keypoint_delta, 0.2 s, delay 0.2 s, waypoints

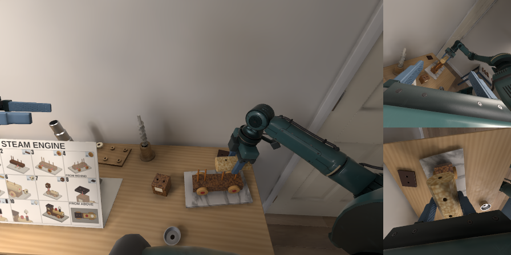R 145 502 378, -20 98 -1, 7 0 -100, 49. L -326 220 298, 91 27 31, 40 -39 -83, 110. Base. Head -17 41. Camera 1432, 0 66 75, 100 0 0

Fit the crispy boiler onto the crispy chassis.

R500511500500501491500499502 L500500500 B500500500 E504500
